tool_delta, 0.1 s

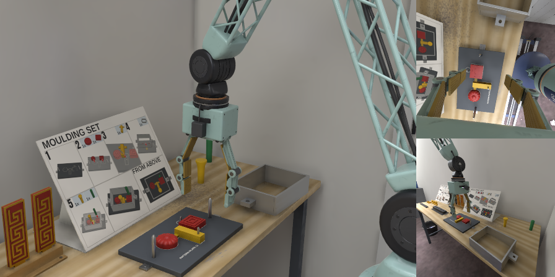R 10 584 1313, -2 100 -1, 84 1 -54, 121. Base. Camera 702, 1 31 95, 100 -2 0

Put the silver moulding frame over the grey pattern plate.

R557505495499502502533 B500500500
